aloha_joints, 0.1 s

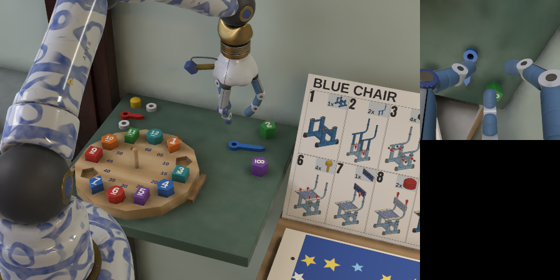R joints -10 57 -42 78 42 59 -29, 613 -138 76, 4 0 -100, 98 -18 4, 40, tips 0 -28 147, 24 14 147, -24 14 147. Torso joints 542. Base. Camera -544 -453 935, 75 24 -62, 30 -95 0
[-0.174, 0.993, -0.731, 1.358, 0.736, 1.022, -0.509, 0.28, 0.000, -0.028, 0.147, 0.024, 0.014, 0.147, -0.024, 0.014, 0.147, 0.542, 0.000, 0.000, 0.000]

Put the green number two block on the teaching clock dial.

[-0.054, 1.073, -0.717, 1.186, 0.748, 1.072, -0.480, 0.28, 0.000, -0.028, 0.147, 0.024, 0.014, 0.147, -0.024, 0.014, 0.147, 0.542, 0.000, 0.000, 0.000]
